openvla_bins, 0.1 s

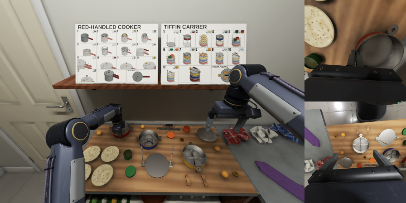R 288 113 450, 0 86 51, -100 0 0, 110. L -229 239 780, 0 86 51, -18 -50 85, 3. Base. Head 0 31. Camera 652, 0 -86 -51

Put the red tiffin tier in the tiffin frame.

128 128 128 128 128 128 255 129 122 123 128 128 128 1 128 128 128 128 128
